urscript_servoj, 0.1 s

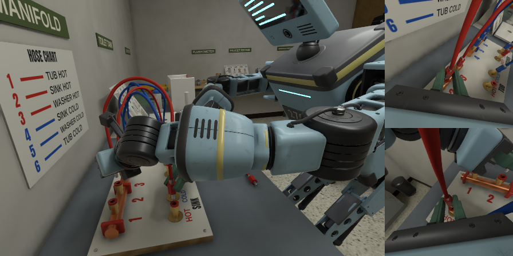R joints 122 -10 -97 67 -131 44 58, 631 234 109, 62 53 -58, 64 -77 -2, 19. L joints 118 29 -83 50 -55 50 -55, 770 157 131, 42 -71 -57, -86 -51 -1, 19. Torso joints 317. Base. Camera 649 643 380, -15 -94 -32, -98 18 -4
servoj([2.1325, -0.1695, -1.6882, 1.1641, -2.2931, 0.7606, 1.0167]) # right
rq_move(211) # right
servoj([2.0595, 0.4987, -1.4446, 0.8667, -0.9571, 0.8789, -0.9528]) # left
rq_move(211) # left
set_torso([0.317])
set_base([0.000, 0.000, 0.0000])

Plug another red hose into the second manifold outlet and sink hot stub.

servoj([2.1037, -0.1724, -1.6985, 1.1549, -2.3254, 0.7459, 1.0292]) # right
rq_move(255) # right
servoj([2.0321, 0.4949, -1.4378, 0.8593, -0.9568, 0.8658, -0.9760]) # left
rq_move(255) # left
set_base([0.000, 0.000, -0.0001])
